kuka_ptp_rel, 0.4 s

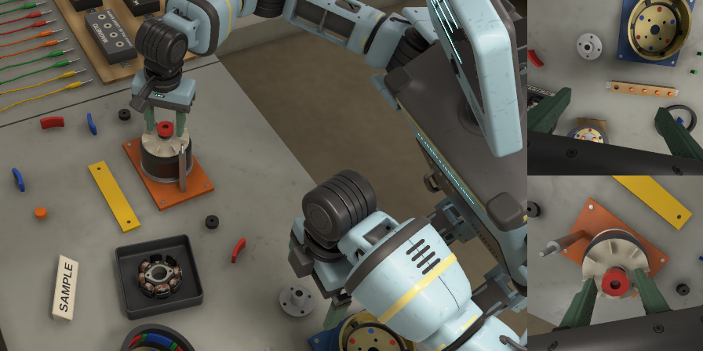R joints 134 55 -94 88 96 -95 159, 564 -362 129, 0 0 -100, 82 -58 0, 49. L joints 141 30 -86 100 -73 100 -107, 486 112 217, 1 -1 -100, 0 100 -1, 110. Torso joints 317. Base. Camera 810 479 1029, -32 -56 -76, -91 40 9

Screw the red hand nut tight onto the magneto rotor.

R: PTP_REL {A1 -1.06, A2 -0.02, A3 1.45, A4 0.04, A5 -0.66, A6 -0.63, A7 -48.61}
L: PTP_REL {A1 -0.05, A2 0.02, A3 -0.01, A4 0.02, A5 -0.03, A6 -0.03, A7 0.00}
